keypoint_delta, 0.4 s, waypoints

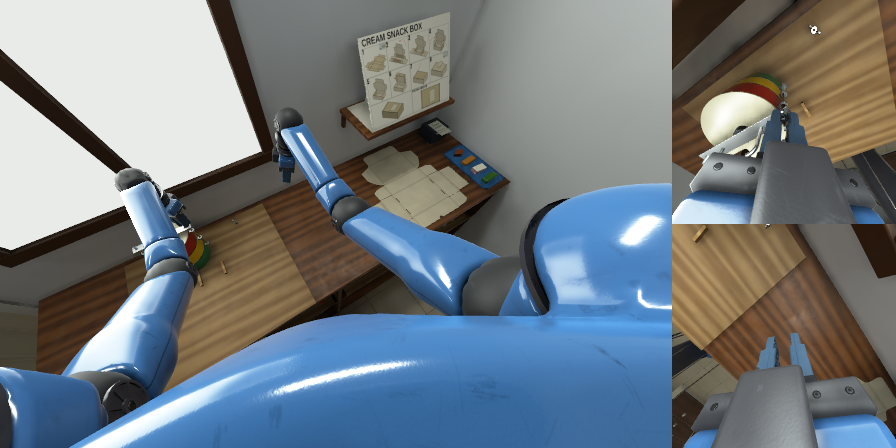R -177 616 548, -21 98 0, -6 -1 100, 20. L -549 698 402, 1 100 1, 98 -1 -19, 12. Base. Camera 933, 0 87 49, 100 0 0

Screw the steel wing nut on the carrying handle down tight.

R501500501499500499499501499 L499500500496500498506500500 B500500500
